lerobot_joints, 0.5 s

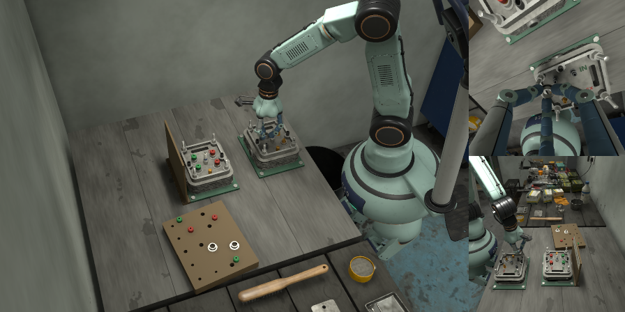R joints 37 4 125 16 46 97, 286 -190 144, 4 9 -99, -82 -56 -9, 16, tips 0 -15 147, 14 8 147, -14 8 147. Torso joints 238. Base. Camera 791 884 1287, -24 -64 -73, -94 34 1
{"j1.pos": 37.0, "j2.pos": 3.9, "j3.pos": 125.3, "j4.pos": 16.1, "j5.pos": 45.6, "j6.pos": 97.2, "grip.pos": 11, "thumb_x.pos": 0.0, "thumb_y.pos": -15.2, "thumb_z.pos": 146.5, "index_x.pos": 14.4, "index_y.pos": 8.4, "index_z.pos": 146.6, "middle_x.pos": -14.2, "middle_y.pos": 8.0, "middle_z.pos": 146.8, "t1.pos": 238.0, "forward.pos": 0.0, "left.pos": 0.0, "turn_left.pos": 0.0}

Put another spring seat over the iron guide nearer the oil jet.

{"j1.pos": 38.5, "j2.pos": 8.4, "j3.pos": 127.8, "j4.pos": 17.6, "j5.pos": 39.4, "j6.pos": 97.8, "grip.pos": 1, "thumb_x.pos": 0.0, "thumb_y.pos": -9.3, "thumb_z.pos": 143.8, "index_x.pos": 7.1, "index_y.pos": 3.9, "index_z.pos": 142.9, "middle_x.pos": -7.0, "middle_y.pos": 3.6, "middle_z.pos": 143.0, "t1.pos": 238.1, "forward.pos": 0.1, "left.pos": 0.0, "turn_left.pos": 0.0}
